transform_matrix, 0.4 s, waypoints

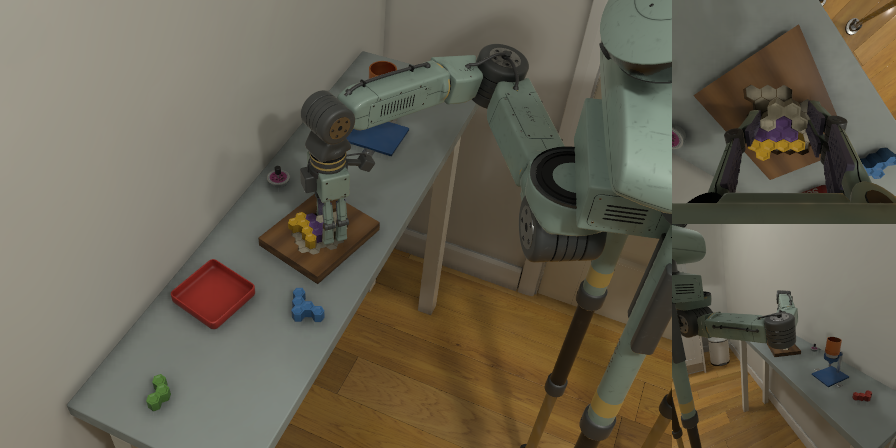R 618 -107 44, 0 0 -100, -51 86 -1, 58. Base. Camera 410 905 1091, 13 -69 -71, -98 -19 0
matrix: -0.860 -0.510 0.003 0.618 -0.510 0.860 -0.004 -0.107 0.000 -0.005 -1.000 0.044; gripper: 0.058
base: 0.000 0.000 0.000

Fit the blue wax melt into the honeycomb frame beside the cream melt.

matrix: -0.860 -0.510 0.003 0.618 -0.510 0.860 -0.005 -0.107 0.000 -0.006 -1.000 0.044; gripper: 0.073
